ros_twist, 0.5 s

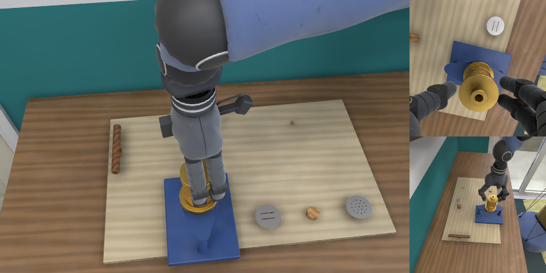R 740 -54 980, 0 -1 -100, -98 20 0, 65, tips 0 -44 176, 15 43 178, -15 43 178. Camera 424 88 1551, 53 -26 -81, -46 -89 -1

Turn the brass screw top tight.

twist: {linear: {x: 0.002, y: 0.004, z: -0.001}, angular: {x: -0.01, y: 0.03, z: 1.88}}
gripper: {position: 0.065}
thumb: {thumb_x: 0.000, thumb_y: 0.000, thumb_z: 0.000}
index: {index_x: 0.000, index_y: 0.000, index_z: 0.000}
middle: {middle_x: 0.000, middle_y: 0.000, middle_z: 0.000}
